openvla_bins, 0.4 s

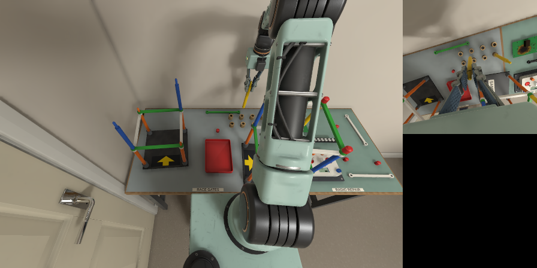R 235 -228 791, 0 53 85, 100 0 0, 14. Base. Head 0 57. Camera 807, 0 -54 -84

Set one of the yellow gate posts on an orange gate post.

58 121 102 128 128 128 14 128 128 128 128 128
